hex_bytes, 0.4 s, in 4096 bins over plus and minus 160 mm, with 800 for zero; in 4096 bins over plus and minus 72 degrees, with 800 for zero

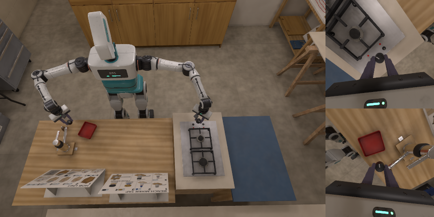R -745 1293 579, -1 100 0, -69 -1 -72, 33. L 255 1292 584, -2 100 0, -82 -1 57, 34. Base. Camera 2258, -1 88 47, 100 2 0

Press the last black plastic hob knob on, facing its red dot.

B654796B7800800800D296E565E8027FB7F98E2FFF800800800
